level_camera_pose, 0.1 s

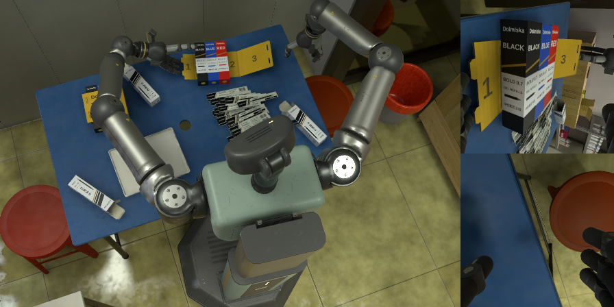R 355 1679 998, -9 100 -1, 99 9 10, 87, tips 0 -54 145, 23 52 147, 0 51 147, -23 51 147. L -84 1653 957, 89 44 10, 43 -90 5, 126, tips 0 76 145, 23 -74 147, 0 -74 146, -23 -74 147. Base. Camera 1734, 5 94 33, 100 -5 0
R589920499491600499599509510087t500500500i500500500m500500500r500500500 L479913489589544510543410505126t500500500i500500500m500500500r500500500 B500500500

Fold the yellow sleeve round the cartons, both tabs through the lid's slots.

R588920500490600499599510510089t500498500i500502500m500502500r500502500 Li500501500m500499500r500499500
